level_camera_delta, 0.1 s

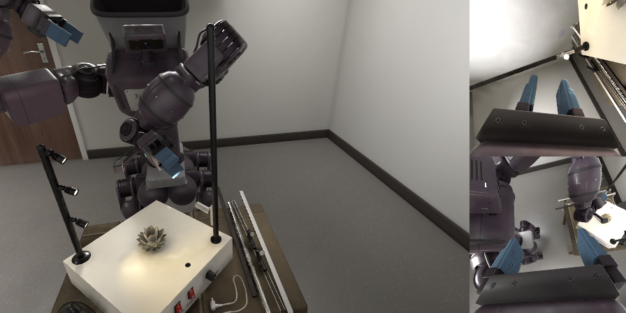R -471 61 859, 77 63 13, 18 -2 -98, 94. L -161 351 617, 71 27 -65, 10 88 47, 36. Camera 599, 0 46 89, 100 0 0

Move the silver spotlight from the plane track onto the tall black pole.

done
